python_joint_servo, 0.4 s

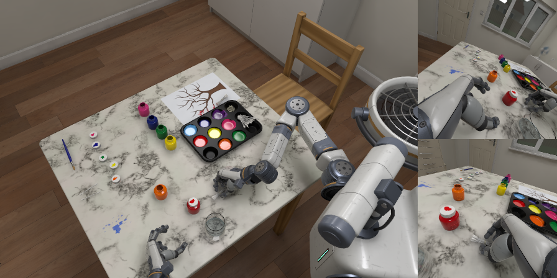R joints 94 67 -104 140 39 -81 129, 418 -179 754, 28 32 -91, 76 -65 0, 6, tips 17 32 124, 16 62 125, 6 44 75, -10 40 66, -22 39 60. L joints 67 32 -57 60 123 -63 2, 537 32 813, -42 -76 -50, -87 49 -1, 64, tips 15 -7 124, 24 -86 125, 7 -87 125, -10 -40 66, -22 -39 59. Torso joints 358. Camera 375 373 1834, 9 -58 -81, -99 -15 0
right.servo_j([1.635, 1.163, -1.810, 2.444, 0.677, -1.415, 2.258])
right.gripper.move(0.006)
right.move_thumb(0.017, 0.032, 0.124)
right.move_index(0.016, 0.062, 0.125)
right.move_middle(0.006, 0.044, 0.075)
right.move_ring(-0.010, 0.040, 0.066)
right.move_little(-0.022, 0.039, 0.060)
left.servo_j([1.171, 0.557, -0.999, 1.049, 2.144, -1.107, 0.028])
left.gripper.move(0.064)
left.move_thumb(0.015, -0.007, 0.124)
left.move_index(0.024, -0.086, 0.125)
left.move_middle(0.007, -0.087, 0.125)
left.move_ring(-0.010, -0.040, 0.066)
left.move_little(-0.022, -0.039, 0.059)
torso.move(0.358)

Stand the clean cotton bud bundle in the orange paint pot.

right.servo_j([1.632, 1.161, -1.814, 2.431, 0.685, -1.408, 2.247])
right.gripper.move(0.003)
right.move_thumb(0.014, 0.034, 0.124)
right.move_index(0.015, 0.060, 0.125)
right.move_little(-0.021, 0.039, 0.060)
left.servo_j([1.173, 0.555, -1.000, 1.046, 2.144, -1.108, 0.028])
left.move_thumb(0.015, -0.007, 0.125)
left.move_little(-0.021, -0.039, 0.059)
